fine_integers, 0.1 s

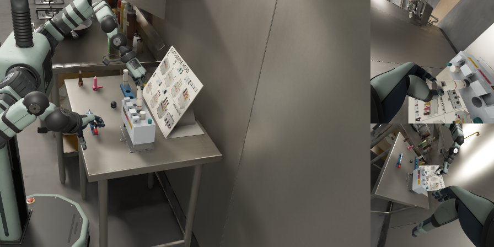R 344 -382 1133, 33 16 -93, 31 91 27, 81, tips 13 -10 103, 18 89 104, 3 90 105, -11 90 102. L 496 2 1116, 25 19 -95, -60 80 0, 12, tips 13 -20 105, 13 -52 106, 6 -38 52, -8 -36 46. Base. Camera 501 -1496 1954, 11 82 -56, 99 -6 10
34368,-38223,113301,5044,27735,3159,8060,1254,-1041,10327,1774,8904,10425,331,8966,10527,-1054,8994,10216,49641,174,111576,-8873,26895,1506,1214,1270,-2024,10482,1278,-5181,10552,581,-3814,5220,-824,-3597,4647,0,0,0

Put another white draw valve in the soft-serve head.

34384,-38241,113288,5047,27741,3151,8060,1251,-1032,10330,1776,8897,10428,329,8961,10529,-1056,8988,10219,49744,-174,110110,-8692,26943,1560,0,1385,-3946,9973,1620,-3415,9909,580,-3816,5210,-822,-3601,4640,-1,5,0
